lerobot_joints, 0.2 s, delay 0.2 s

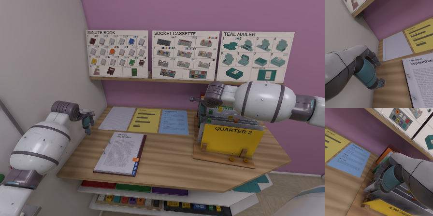R joints 64 79 -64 110 45 -72 76, 628 -541 214, 0 -1 -100, 79 -61 1, 14, tips 22 40 153, 34 75 154, 9 75 154. L joints 60 14 -37 72 25 -69 19, 896 65 157, 6 -2 -100, -98 20 -6, 52, tips 21 -22 153, 30 -94 154, 6 -94 154. Torso joints 556. Base. Head -26 34. Camera 125 -39 735, 75 -36 -56, -44 -90 0
{"right_j1.pos": 64.5, "right_j2.pos": 78.8, "right_j3.pos": -64.2, "right_j4.pos": 109.8, "right_j5.pos": 44.6, "right_j6.pos": -71.7, "right_j7.pos": 75.6, "right_grip.pos": 12, "right_thumb_x.pos": 21.5, "right_thumb_y.pos": 40.5, "right_thumb_z.pos": 153.2, "right_index_x.pos": 33.5, "right_index_y.pos": 75.3, "right_index_z.pos": 154.5, "right_middle_x.pos": 8.9, "right_middle_y.pos": 75.4, "right_middle_z.pos": 154.4, "left_j1.pos": 59.6, "left_j2.pos": 14.2, "left_j3.pos": -36.8, "left_j4.pos": 72.1, "left_j5.pos": 25.2, "left_j6.pos": -68.9, "left_j7.pos": 19.3, "left_grip.pos": 43, "left_thumb_x.pos": 21.4, "left_thumb_y.pos": -22.1, "left_thumb_z.pos": 153.2, "left_index_x.pos": 29.7, "left_index_y.pos": -94.0, "left_index_z.pos": 154.3, "left_middle_x.pos": 5.5, "left_middle_y.pos": -94.5, "left_middle_z.pos": 154.0, "t1.pos": 555.8, "forward.pos": 0.0, "left.pos": 0.0, "turn_left.pos": 0.0, "pan.pos": -25.9, "tilt.pos": 33.9}

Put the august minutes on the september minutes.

{"right_j1.pos": 64.3, "right_j2.pos": 79.4, "right_j3.pos": -64.1, "right_j4.pos": 110.0, "right_j5.pos": 44.8, "right_j6.pos": -71.4, "right_j7.pos": 75.6, "right_grip.pos": 11, "right_thumb_x.pos": 21.6, "right_thumb_y.pos": 41.9, "right_thumb_z.pos": 153.2, "right_index_x.pos": 33.5, "right_index_y.pos": 73.8, "right_index_z.pos": 154.5, "right_middle_x.pos": 8.9, "right_middle_y.pos": 73.9, "right_middle_z.pos": 154.4, "left_j1.pos": 59.6, "left_j2.pos": 14.2, "left_j3.pos": -36.8, "left_j4.pos": 72.2, "left_j5.pos": 25.1, "left_j6.pos": -69.0, "left_j7.pos": 19.3, "left_grip.pos": 44, "left_thumb_x.pos": 21.2, "left_thumb_y.pos": -22.1, "left_thumb_z.pos": 153.1, "left_index_x.pos": 29.6, "left_index_y.pos": -94.0, "left_index_z.pos": 154.3, "left_middle_x.pos": 5.8, "left_middle_y.pos": -94.1, "left_middle_z.pos": 154.5, "t1.pos": 555.8, "forward.pos": 0.0, "left.pos": 0.0, "turn_left.pos": 0.0, "pan.pos": -25.9, "tilt.pos": 34.0}
